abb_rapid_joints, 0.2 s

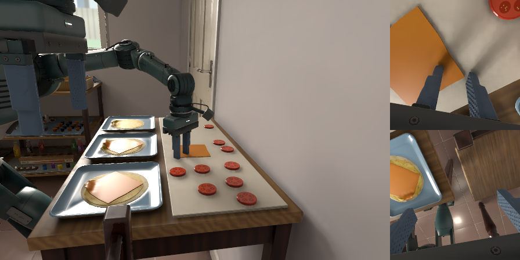R joints 134 60 -106 107 -63 105 -133, 383 -290 232, -1 0 -100, 0 -100 0, 110. L joints 102 13 -113 71 107 -76 15, 544 63 20, 2 3 -100, -63 -78 -3, 32. Torso joints 265. Base. Camera 546 -599 310, 5 95 -31, 100 -4 3
T_ROB_R: MoveAbsJ [133.9,60.4,-106.5,107.0,-62.6,105.1,-132.9], vmax, fine, tool0;
T_ROB_R: g_MoveTo 110.0;
T_ROB_L: MoveAbsJ [102.3,12.8,-113.1,71.1,106.6,-75.9,14.7], vmax, fine, tool0;
T_ROB_L: g_MoveTo 32.3;
Set_torso [265.5];
Set_base [0.0,0.0,0.0];

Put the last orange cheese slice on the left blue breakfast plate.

T_ROB_R: MoveAbsJ [133.9,60.3,-106.5,106.9,-62.6,105.1,-132.9], vmax, fine, tool0;
T_ROB_L: MoveAbsJ [102.0,13.0,-113.1,70.6,106.5,-75.8,14.2], vmax, fine, tool0;
T_ROB_L: g_MoveTo 16.3;
